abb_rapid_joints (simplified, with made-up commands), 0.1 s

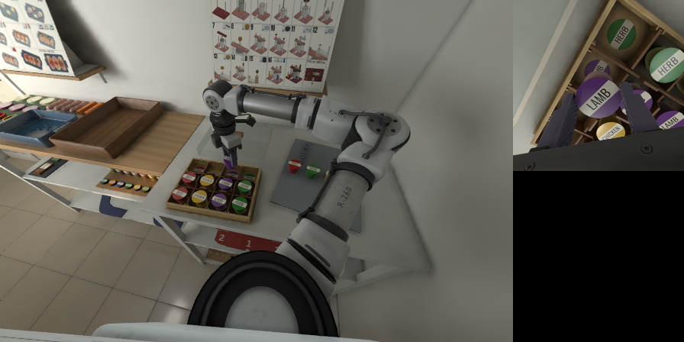R joints 41 105 -85 111 106 -89 123, 675 125 103, 0 -1 -100, -79 -61 1, 48. Torso joints 606. Base. Camera 248 5 534, 65 4 -76, 6 -100 0
MoveAbsJ [41.1,105.3,-85.2,111.4,105.9,-89.4,123.3], v10, fine, tool0;
g_MoveTo 48.3;
Set_torso [605.8];
Set_base [0.0,0.0,0.0];

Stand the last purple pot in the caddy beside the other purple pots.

MoveAbsJ [40.8,105.2,-85.2,111.3,105.8,-89.2,123.5], v40, fine, tool0;
g_MoveTo 46.3;
Set_base [0.0,-0.1,0.0];
